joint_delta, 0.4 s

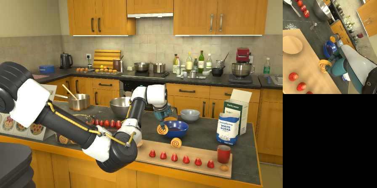R joints 22 43 91 39 -67 -15, 549 -500 138, 17 -22 -96, 97 19 12, 2, tips 15 33 124, 16 56 125, 7 44 63, -10 42 57, -22 41 51. Torso joints 446. Base. Camera -484 -614 557, 95 19 -25, 20 -98 -1

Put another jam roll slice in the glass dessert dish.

R552399560549394415498t501510497i502490497m500501499r500502499l500500500 B500500500
